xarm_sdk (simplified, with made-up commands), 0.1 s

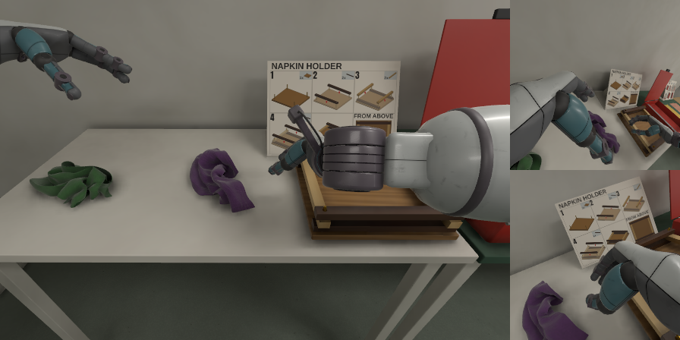R 752 -63 107, 42 58 -70, 82 -58 0, 32, tips 21 32 153, 30 84 155, 6 84 154. L 753 299 302, -15 -80 -57, -98 19 0, 119, tips 22 12 152, 30 -129 154, 6 -128 155. Base. Head 0 35. Camera 269 0 432, 81 0 -58, 0 -100 0
right.set_servo_cartesian([752.4, -62.9, 106.6, 179.7, -45.8, 54.8])
right.set_gripper_position(227)
right.move_thumb(21.4, 31.9, 152.7)
right.move_index(29.6, 84.0, 154.7)
right.move_middle(5.8, 84.2, 154.4)
left.set_servo_cartesian([752.9, 299.4, 301.9, -179.7, -54.9, -101.2])
left.set_gripper_position(850)
left.move_thumb(21.5, 12.5, 152.3)
left.move_index(29.9, -128.6, 153.8)
left.move_middle(5.5, -128.3, 154.5)
base.move(0.0, 0.0, 0.0)
head.move(0.0, 35.5)

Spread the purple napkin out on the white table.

right.set_servo_cartesian([773.6, -26.6, 73.0, 179.8, -47.6, 54.8])
right.set_gripper_position(229)
right.move_thumb(21.3, 31.6, 152.8)
right.move_index(29.5, 84.2, 154.7)
right.move_middle(5.8, 84.3, 154.4)
left.set_servo_cartesian([754.0, 303.9, 303.1, -180.4, -54.9, -100.0])
left.move_thumb(21.9, 12.6, 152.9)
left.move_index(29.8, -128.6, 153.8)
left.move_middle(6.3, -128.4, 154.5)
